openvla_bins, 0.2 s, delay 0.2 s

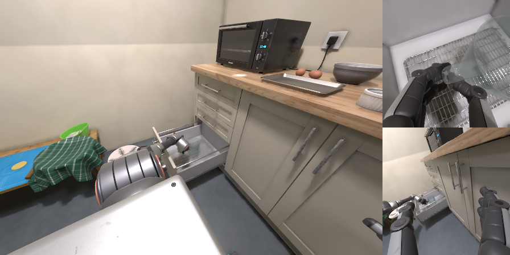R 412 195 240, -4 -45 89, 98 15 12, 126, tips 0 -75 145, 23 74 147, 0 74 147, -23 74 147. L -68 189 1121, -4 30 95, 100 0 4, 4, tips 0 11 144, 23 0 144, 0 -12 146, -23 -4 145. Base. Head 60 34. Camera 1084, 0 -82 -57

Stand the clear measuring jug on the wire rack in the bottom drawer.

128 128 128 128 128 128 255 128 128 128 128 128 128 128 128 128 128 128 128 128 128 128 128 128 128 0 128 146 138 128 127 128 128 107 140 128 117 133 128 128 128 128 128
